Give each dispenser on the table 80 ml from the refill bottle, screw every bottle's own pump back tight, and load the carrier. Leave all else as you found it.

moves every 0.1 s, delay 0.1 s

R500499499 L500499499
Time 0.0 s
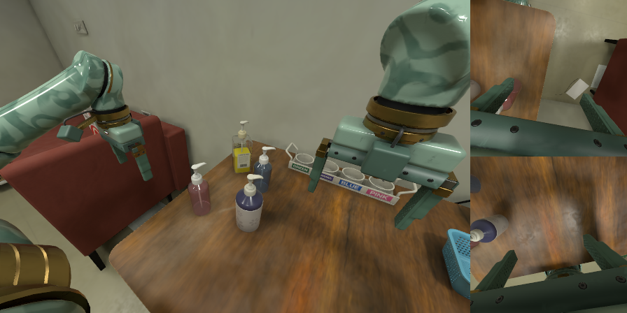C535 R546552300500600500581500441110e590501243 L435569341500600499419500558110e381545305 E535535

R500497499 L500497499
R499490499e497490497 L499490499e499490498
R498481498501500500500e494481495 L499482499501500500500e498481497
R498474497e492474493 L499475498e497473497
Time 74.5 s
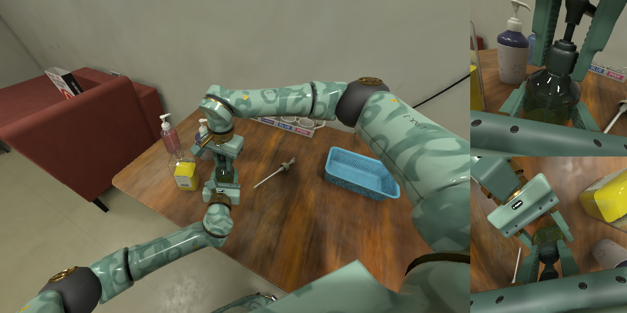C548 R490606341500600500403500526029e562543332 L492621349509515599600499491062e426599259 E480548

R500500501500443499500
R500500501500443500500
R500500501501443500500
R499500501501443499500
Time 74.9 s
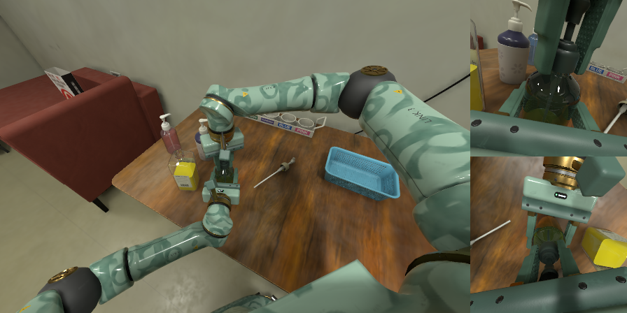C548 R490606341499600499410499456029e562540332 L492621349509515599600498491062e426599259 E480548

R499500501501443499500
R499500501501443499500
R499500501501443500500
R499500500501443500500
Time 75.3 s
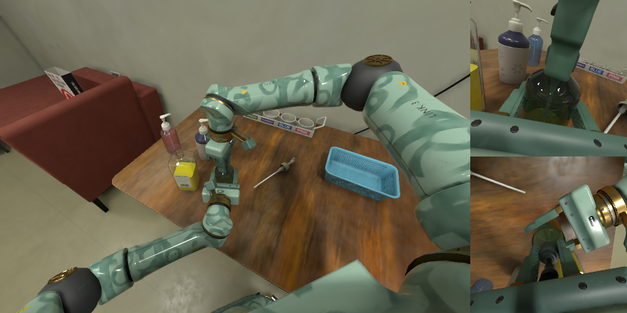C548 R490606341500600500481499402029e561534332 L492621349509514599600498491062e426599259 E480548

R498500500501443500500
R498500500501443500500
R498500500500443500500
R498500500500443500500
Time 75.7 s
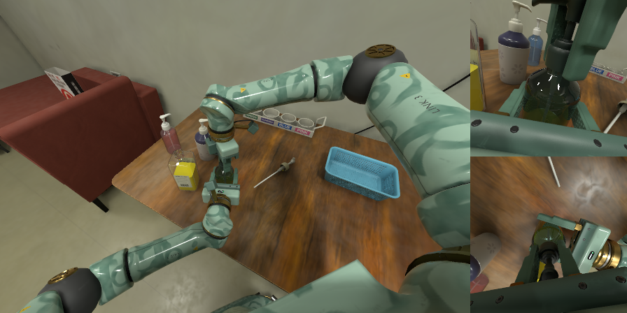C548 R490606342500600500559500419029e559531332 L492621348509514599600499491062e426599259 E480548

R499500499500443500500
R499500499500444500500
R499500499500443500500
R499500499500443500500
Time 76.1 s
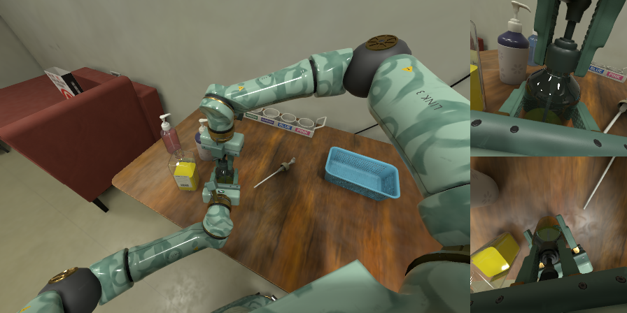C548 R490606342500600500598500478029e558528332 L492621348509514599600500491062e426599259 E480548

R499499499500447500500
R500499499500467500500
R500500499499487500500
hold
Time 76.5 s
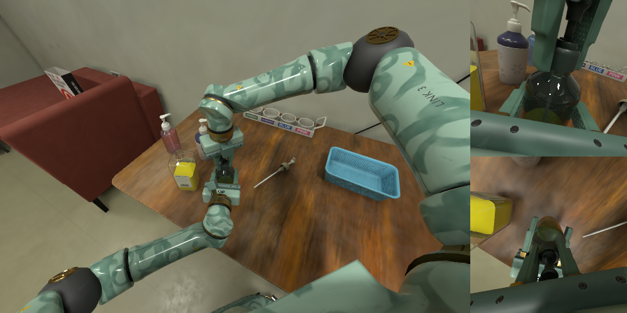C548 R490606342500600501588499547029e557526331 L492621348509514599600500491062e426599259 E480548

hold
R500497499
R500493499
R500484499500500501500
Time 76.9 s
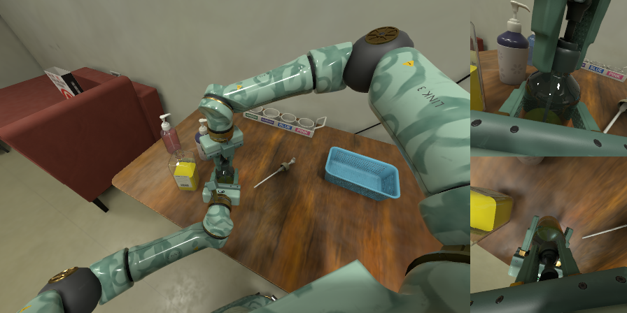C548 R490606342501600500588499548029e557526331 L492621348509514599600500491062e426599259 E480548

R500476499 L500500500500500500540
R500467500 L500500500500500500540
R500461500 L500499500500500500536
R500458500 L500498497
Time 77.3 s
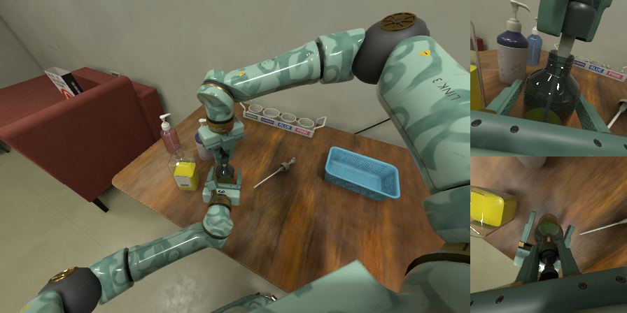C548 R490594341499600500588500548029e560518329 L492621348509514599600500491104e426599259 E480548

R500458500 L499498491
R500459500 L498498480
R500462500 L496496471e488506486
R500471499 L492495465e482506482
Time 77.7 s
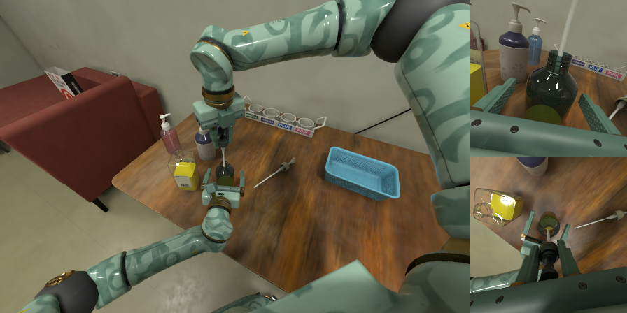C548 R490579341499600500588501548029e561511327 L492621344509514599600500491104e424600257 E480548

R500481500 L484494465e477504479
R500492500 L473495474
R500497500 L462494485
L454495493
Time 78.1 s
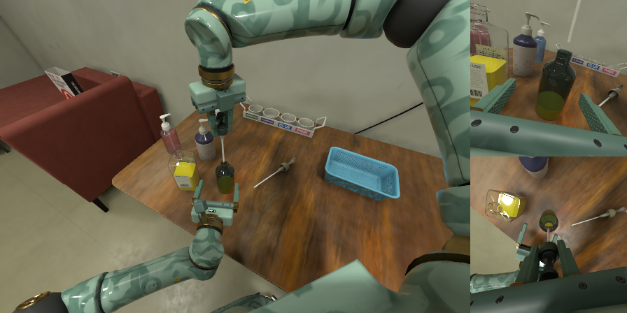C548 R490570342500600500588500548029e561507326 L483619330509515599600500491104e411600247 E480548

L450496498
L452496499
L457496499e467479488
L468497500
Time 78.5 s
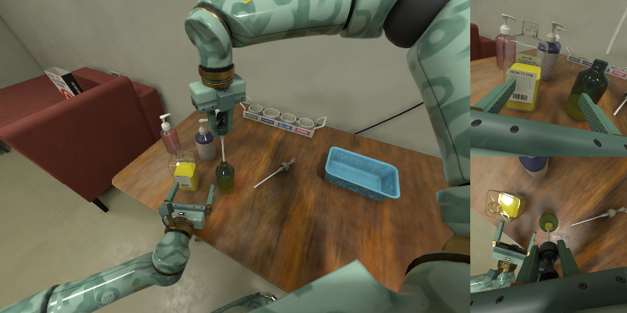C548 R490570342500600500588500548029e561507326 L463617329509514599600500491104e395592241 E480548

L478498500
L489499500
hold
hold
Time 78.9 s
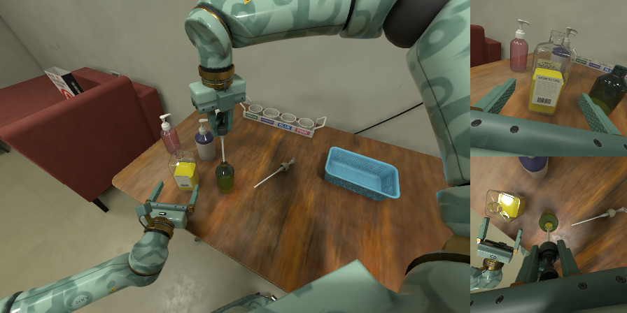C548 R490571342500600500588500548029e561507326 L455616329509514599600500491104e391589239 E480548

hold
L501500505
L502501512
L504502522500499500500
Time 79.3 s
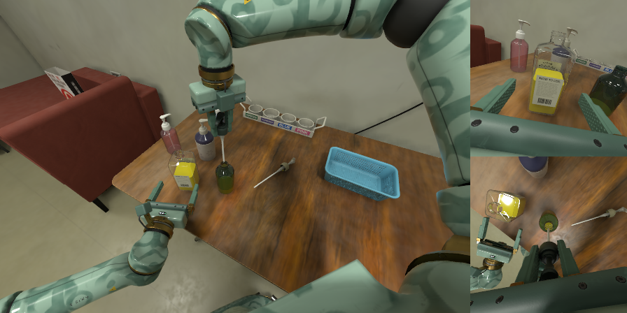C548 R490571342500600500588500548029e561507326 L456617331509514599600500491104e392590241 E480548

L504503530500499501488
L504503535
L503504534500499500500
L502503526
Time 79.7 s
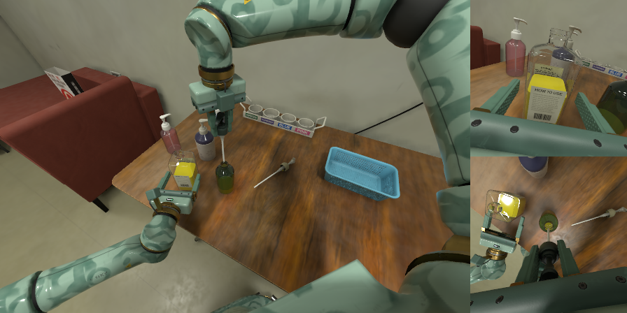C548 R490571342500600500588500548029e561507326 L457618342508514599600501492092e396590247 E480548

L502502517
hold
L500500502
hold
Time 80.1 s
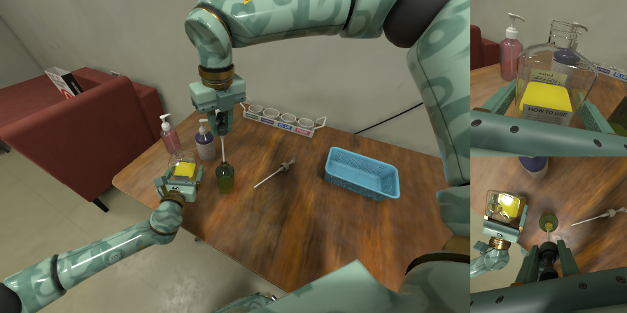C548 R490571342500600500588500548029e561507326 L458619350507514599600500493092e401590252 E480548

L500499500500500500474
hold
L501500499
hold
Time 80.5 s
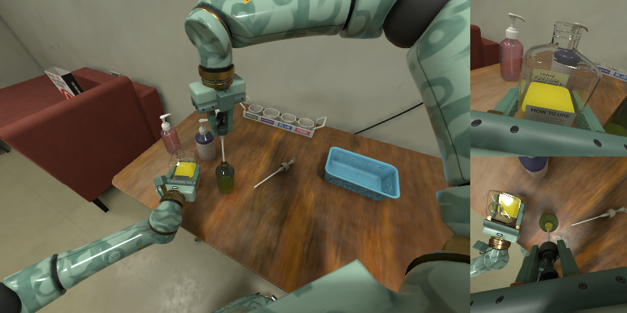C548 R490571342500600500588500548029e561507326 L458619350507514599600500493072e400590252 E480548

L501500499500500500494
hold
hold
R509499498 L501497499
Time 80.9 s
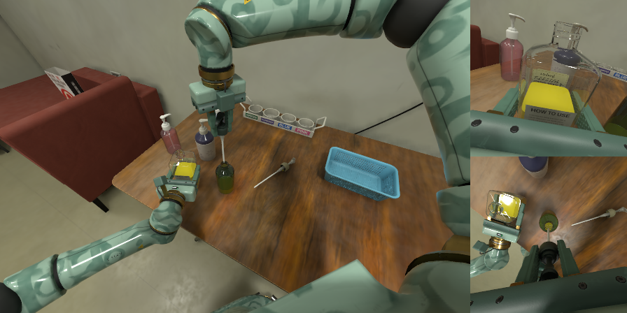C548 R490571342500600500588500548029e561507326 L458619350507514599600500493072e401590252 E480548

R520499497 L502494499500501502500
R537499496500499500500 L505490499501501505500
R549499494 L507487498501501509500
R555499493500499500500 L509488497502500514500e501493510
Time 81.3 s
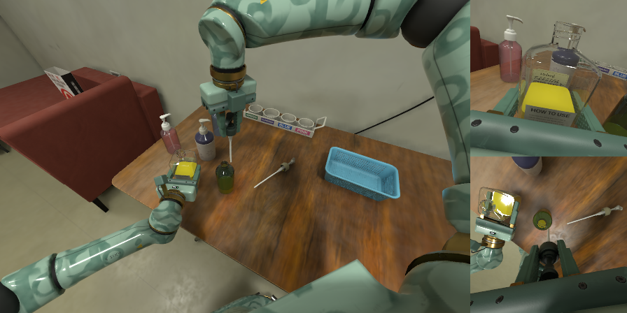C548 R501571341499600500587500548029e575507323 L459617350508514599600505492072e400589253 E480548

R553499493500498499500 L509491497502500519500e503493511
R543500495 L507494498503501523500
R528500497499499499500 L505495499503501525500
R514500498 L504495499503500526500
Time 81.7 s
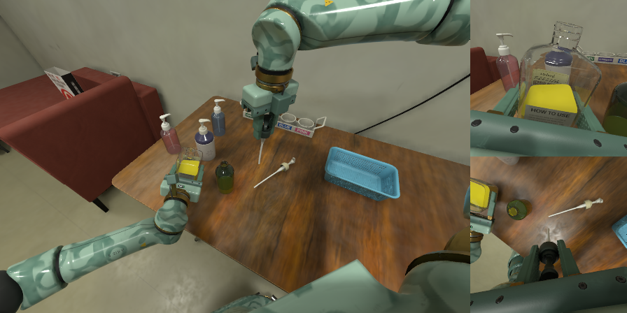C548 R520571339499600501587500550029e591509318 L462614349504513599594534491072e401586257 E480548

L505494499502499526500
L506492499502500526500
R500499499 L507490499503500527500
L509489499503500527500
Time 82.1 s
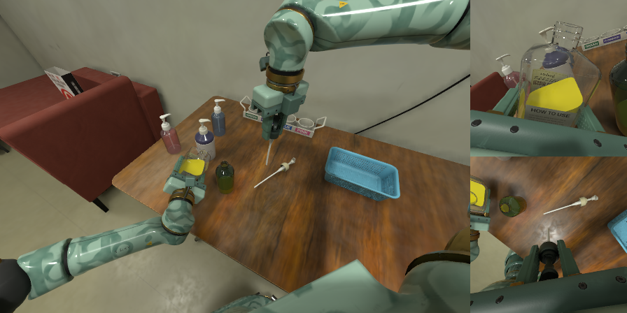C548 R523571339500600500586500550029e592509318 L464613349500511599577563493072e403585260 E480548

L510489499502500526500e508492514
L511488499502500524500e508491514
L510488498502500523500
L507490498502500517500
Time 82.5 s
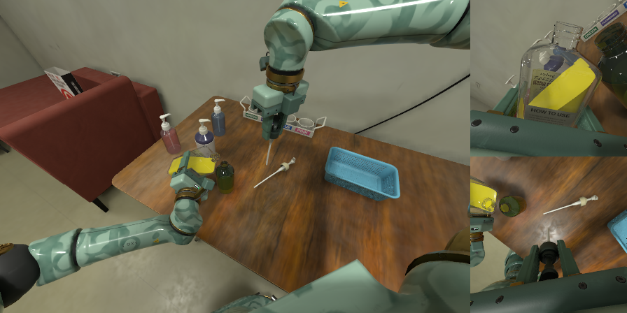C548 R523571339500600500586500550029e592509317 L468608348497506600545589496072e407581266 E480548

L504493499502500511500
L502496500501500506500
hold
hold
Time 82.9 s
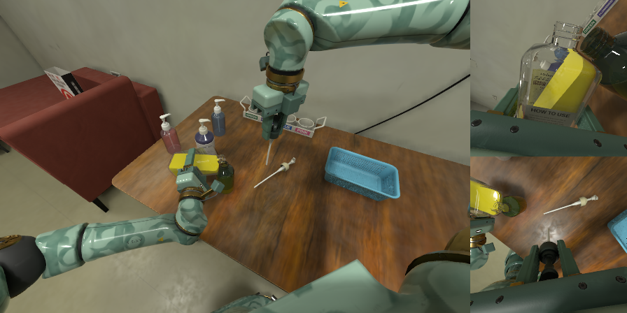C548 R523571339500600500586500550029e592509317 L469606348496504600531595497072e408580268 E480548

L499496498501500503500
L498493498501500507500
L498488498502500512500
L499485499502499516500
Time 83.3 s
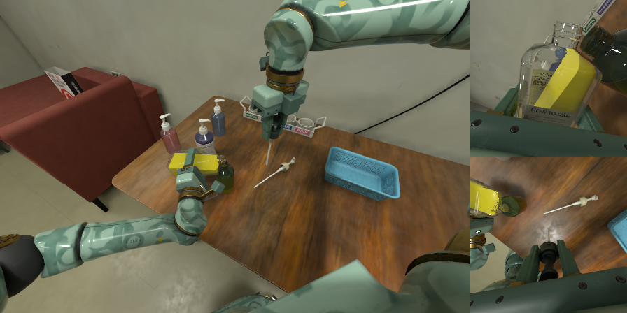C548 R523571339500600500586500550029e592509317 L469605348496504600527596498072e408580268 E480548

L500486499502499515500
L501490499501500511500
L501494499501500506500
hold
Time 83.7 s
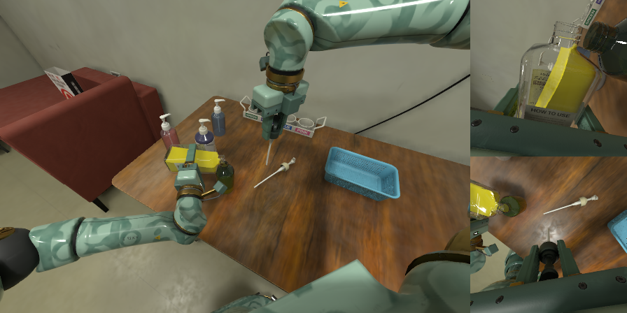C548 R523571339500600500586500550029e592509317 L469600348495501600506600500072e407576270 E480548

hold
hold
hold
hold
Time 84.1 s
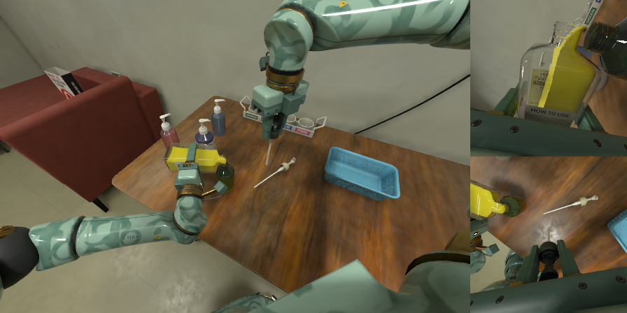C548 R523571339500600500586500550029e592509317 L469600348495500600505600500072e407576270 E480548

hold
hold
hold
hold
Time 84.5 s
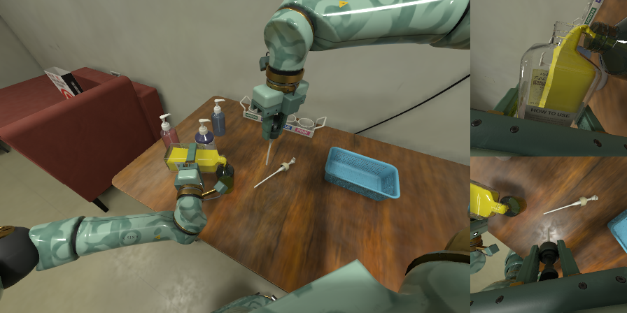C548 R523571339500600500586500550029e592509317 L469600348495500600505600500072e407576270 E480548

hold
hold
hold
hold
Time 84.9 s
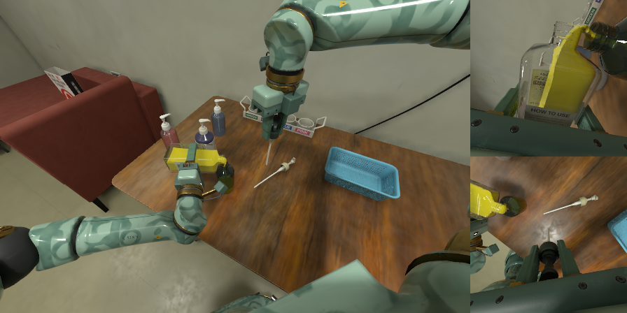C548 R523571339500600500586500550029e592509318 L469600348495500600505600500072e407576270 E480548

hold
hold
hold
hold
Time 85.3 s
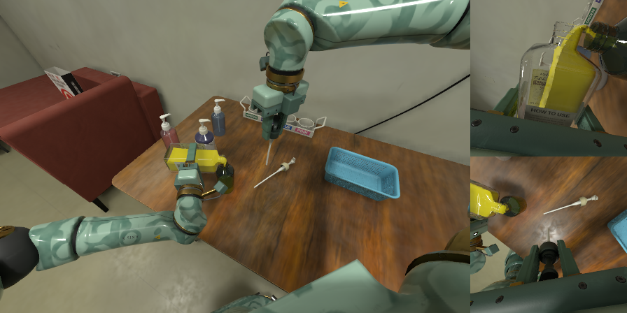C548 R523571339500600500586500550029e592509318 L469600348495500600505600500072e407576270 E480548

hold
hold
hold
hold
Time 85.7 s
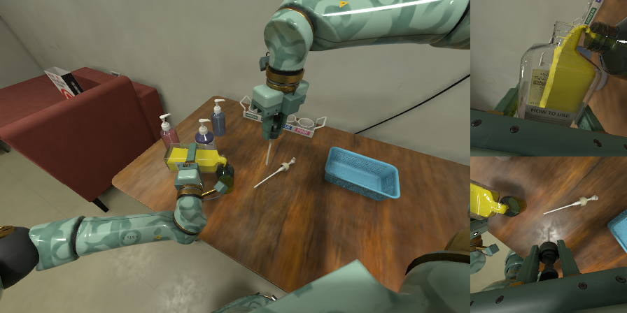C548 R523571339500600500586500550029e592509318 L469600348495500600505600500072e407576270 E480548

hold
hold
hold
L500497500500500502500
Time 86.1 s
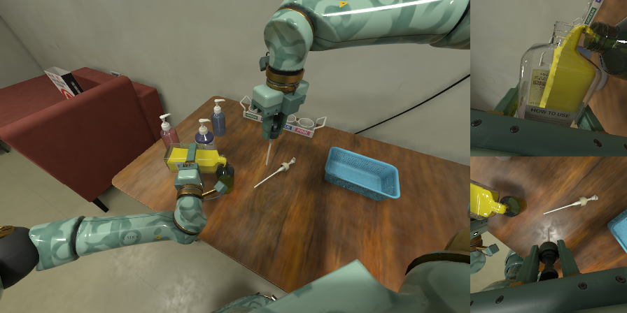C548 R523571339500600500586500550029e592509318 L469600348495500600505600500072e407576270 E480548

L500496500500500503500
L500497500500501503500
L500498499
hold
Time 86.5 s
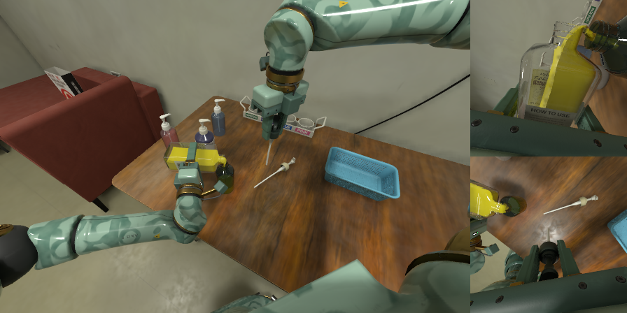C548 R523571339500600500586500550029e592509318 L469599348496500600502600500072e407575270 E480548

hold
hold
hold
hold
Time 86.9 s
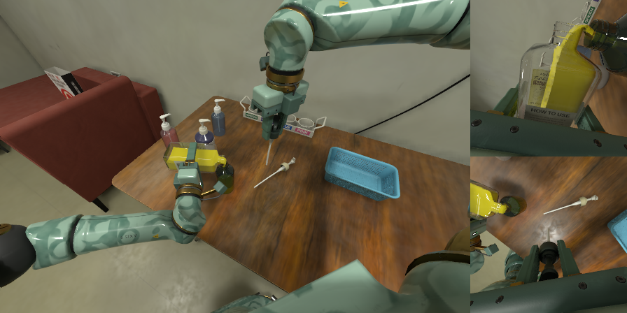C548 R523571339500600500586500550029e592509318 L469599348496500600502600500072e407575270 E480548

hold
hold
hold
hold
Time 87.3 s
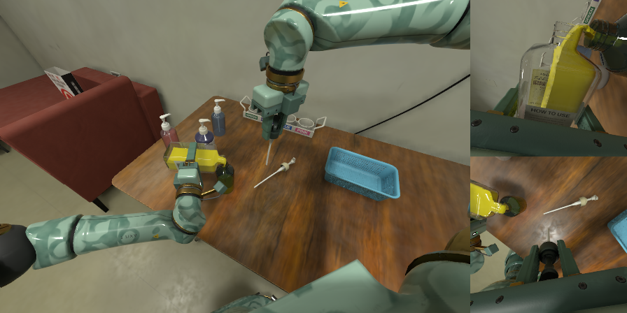C548 R523571339500600500586500550029e592509318 L469599348496500600502600500072e407575270 E480548

hold
hold
hold
hold
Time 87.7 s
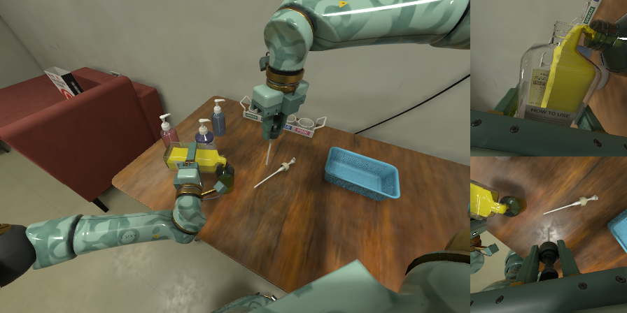C548 R523571339500600500586500550029e592509318 L469599348496500600502600500072e407575270 E480548

hold
hold
hold
hold
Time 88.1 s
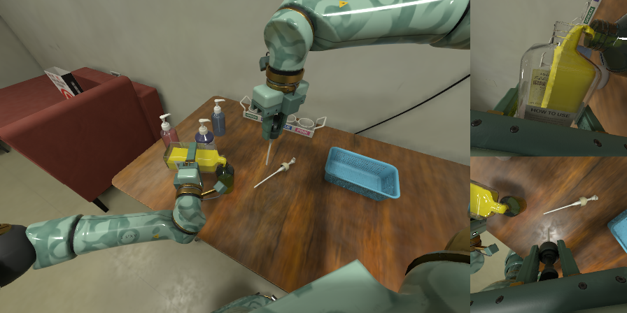C548 R523571339500600500586500550029e592509318 L469599348496500600502600500072e407575270 E480548

hold
hold
hold
hold
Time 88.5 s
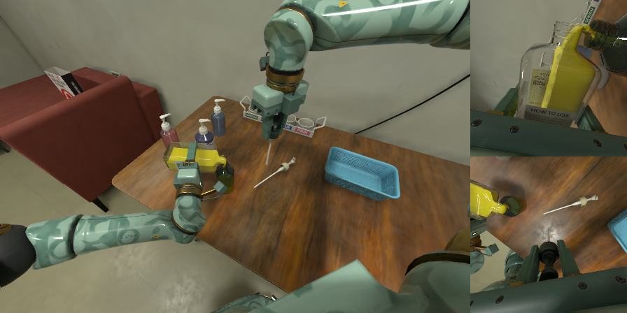C548 R523571339500600500586500550029e592509318 L469599348496500600502600500072e407575270 E480548

hold
hold
hold
hold
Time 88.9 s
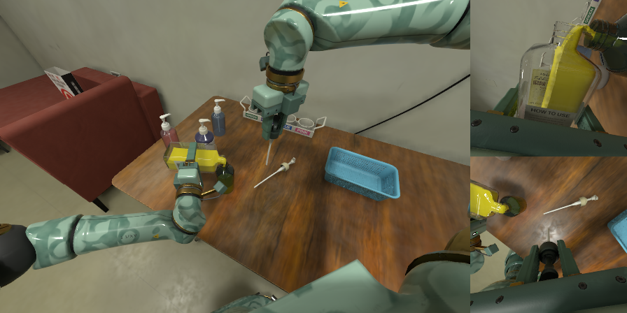C548 R523571339500600500586500550029e592509318 L469599348496500600502600500072e407575270 E480548

hold
hold
hold
hold
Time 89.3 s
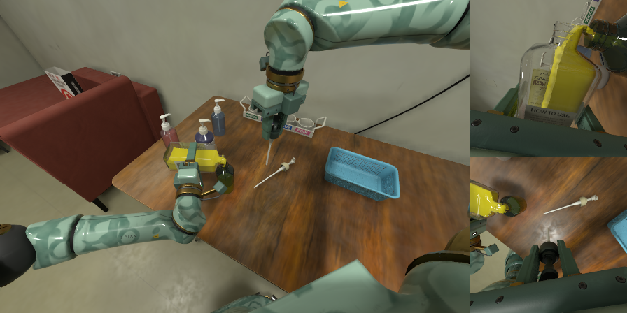C548 R523571339500600500586500550029e592509318 L469599348496500600502600500072e407575270 E480548

hold
hold
hold
hold
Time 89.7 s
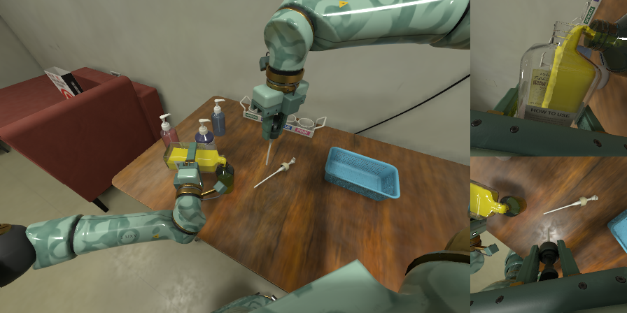C548 R523571339500600500586500550029e592509318 L469599348496500600502600500072e407575270 E480548

hold
hold
hold
hold
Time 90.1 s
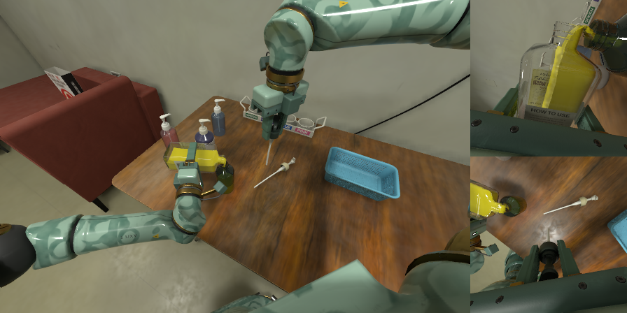C548 R523571339500600500586500550029e592509318 L469599348496500600502600500072e407575270 E480548

L501498499500499501500
L501497499501499502500
hold
hold
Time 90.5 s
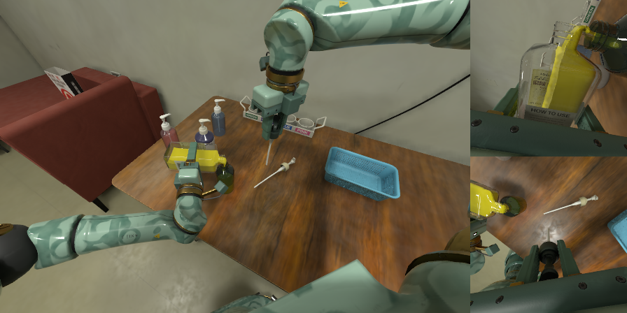C548 R523571339500600500586500550029e592509318 L469599348495500600500600500072e407575271 E480548

hold
hold
hold
hold
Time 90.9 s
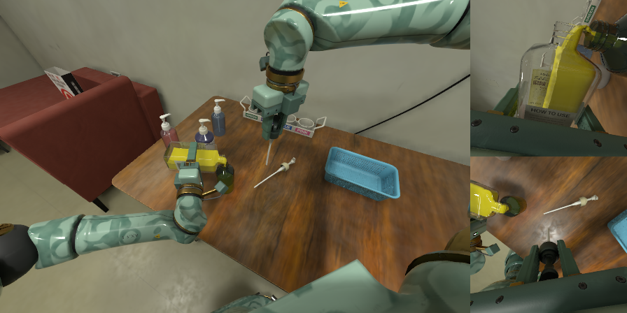C548 R523571339500600500586500550029e592509318 L469599348495499600500600501072e407575271 E480548

hold
hold
hold
hold
